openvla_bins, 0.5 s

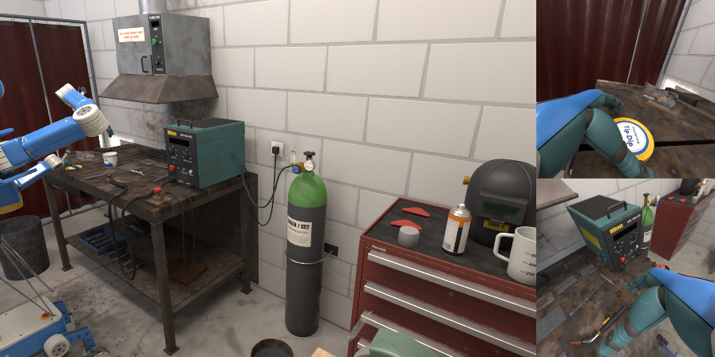R -823 -245 1647, -22 47 85, 90 43 -1, 96, tips 15 -12 123, 21 106 124, 4 106 125. L -1236 -79 2123, 35 28 90, 87 25 -42, 96, tips 15 18 120, 21 -111 121, 4 -112 122. Base. Camera 613, 0 -94 -33

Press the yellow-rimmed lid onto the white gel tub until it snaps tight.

128 128 128 128 128 128 255 128 128 128 128 128 128 128 128 128 128 130 129 128 127 128 255 128 128 128 128 128 128 128 128 128 128 128 128
